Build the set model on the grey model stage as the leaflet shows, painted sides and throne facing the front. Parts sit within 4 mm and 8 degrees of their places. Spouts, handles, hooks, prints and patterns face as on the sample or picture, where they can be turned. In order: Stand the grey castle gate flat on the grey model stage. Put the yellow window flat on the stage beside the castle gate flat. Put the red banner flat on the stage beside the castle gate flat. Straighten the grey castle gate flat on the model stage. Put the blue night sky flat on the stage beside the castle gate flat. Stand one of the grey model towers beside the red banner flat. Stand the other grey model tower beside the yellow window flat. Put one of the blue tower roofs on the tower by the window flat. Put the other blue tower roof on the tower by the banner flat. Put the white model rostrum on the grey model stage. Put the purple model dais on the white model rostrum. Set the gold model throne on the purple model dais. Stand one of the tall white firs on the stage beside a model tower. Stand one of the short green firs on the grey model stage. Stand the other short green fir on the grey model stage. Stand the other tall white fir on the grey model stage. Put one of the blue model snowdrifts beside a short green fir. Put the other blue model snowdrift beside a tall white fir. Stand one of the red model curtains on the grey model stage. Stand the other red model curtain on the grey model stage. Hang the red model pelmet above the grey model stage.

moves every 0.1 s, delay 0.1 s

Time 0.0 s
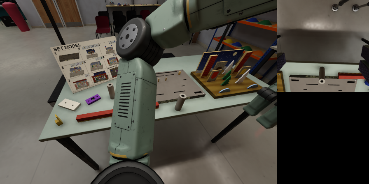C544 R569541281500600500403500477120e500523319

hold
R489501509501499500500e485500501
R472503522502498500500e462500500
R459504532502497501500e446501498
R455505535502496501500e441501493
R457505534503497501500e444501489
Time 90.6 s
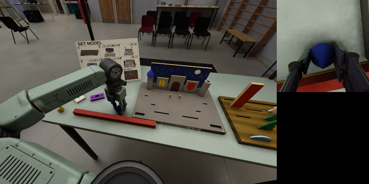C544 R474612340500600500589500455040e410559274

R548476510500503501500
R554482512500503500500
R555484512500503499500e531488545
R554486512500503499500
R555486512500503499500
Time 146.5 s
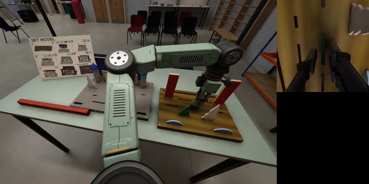C544 R574600339500600500481500402021e484545330

hold
hold
R499500501
hold
R499500501
R499500501
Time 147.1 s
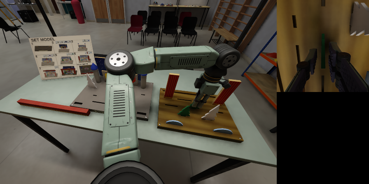C544 R574601339500600500481500402021e484546331

hold
hold
hold
R500500500500500500479
hold
hold
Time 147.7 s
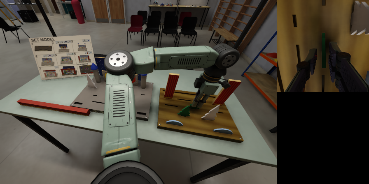C544 R573601339500600500481500402020e484546331

hold
hold
hold
hold
hold
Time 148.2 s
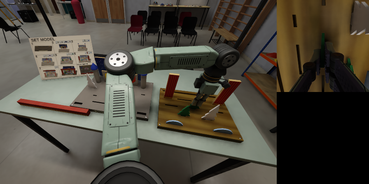C544 R573601339500600500481500402005e484546331

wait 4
R501500500
hold
hold
R500490500
R499480500
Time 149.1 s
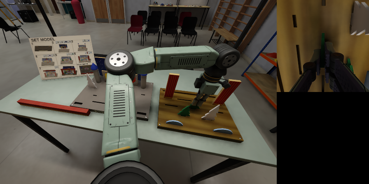C544 R574601339500600500481500402005e484546331

R490471503
R478468507
R464471510
R455478510
R450482510
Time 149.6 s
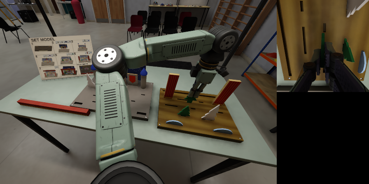C544 R563586342501600500481500402005e477541327

R450485509
R448491509
R448498509
R448504511
R448509515
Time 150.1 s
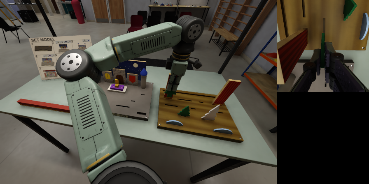C544 R536581347501600500481500402005e455541319

R451512520
R453514524
R458513529
R462515533e487506492
R474521528e493499494
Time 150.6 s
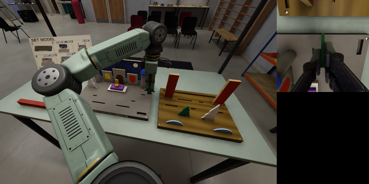C544 R512588359501600499481499402005e439549312

R483525520
R493518511
R498507504
hold
hold
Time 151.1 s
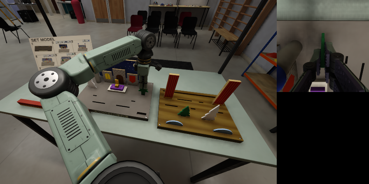C544 R506596367500600500481500402005e437551311

hold
R500502500
R500504500
R500505500
R500505500
R500505500
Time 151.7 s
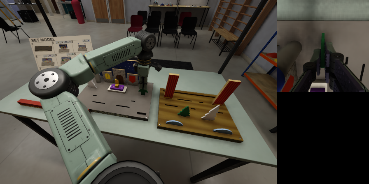C544 R506597367500600500481500402005e437551311

R500505500
R500504500
hold
hold
hold
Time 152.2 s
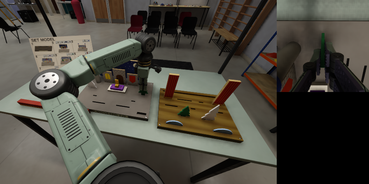C544 R506599367500600500481500402005e436552311

R500504500
R500508500
R500507500
hold
hold
R500500500500500500510
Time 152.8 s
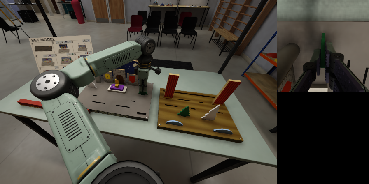C544 R506601367500600500481500402005e436553311

R500500500500500500508
hold
hold
hold
hold
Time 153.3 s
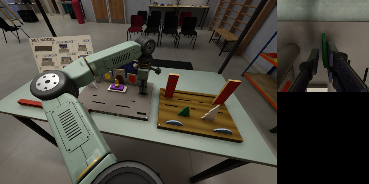C544 R506601366500600500481500402014e436553311

hold
R500481500
R501462499
R508453494
R517459488500500500507
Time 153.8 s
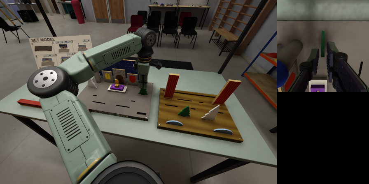C544 R506591366500600500481500402014e437550311

R528473479
R538485472
R542492467
R543494467
R542497468
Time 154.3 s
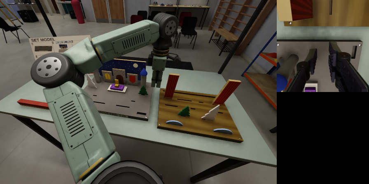C544 R523580353500600500481500402021e444541312

R543500467
R543503467
R543506467e528504518
R542508468e531508520
R539512470e530504516
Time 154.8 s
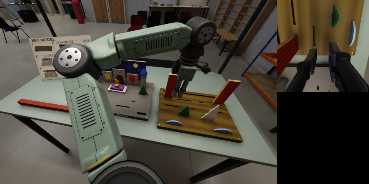C544 R545581336500600500481500402021e457537318

R530524477
R519537486500500500500
R508543494
R502538498
R500524500
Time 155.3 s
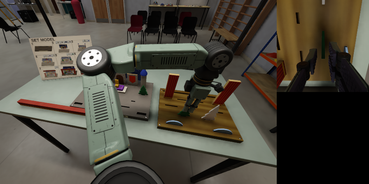C544 R556597328499600500481500402021e467541324

R500509500
hold
hold
hold
R500500500500500500479
hold
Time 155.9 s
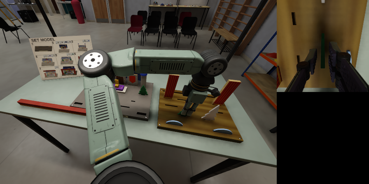C544 R557601328500600500481500402021e466544325

hold
hold
hold
hold
hold
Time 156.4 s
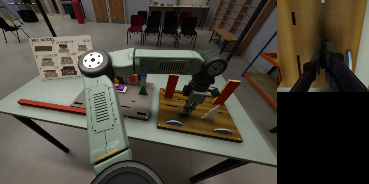C544 R557601328500600500481500402005e466544326

hold
hold
hold
R500490500
R498479501
R486473505
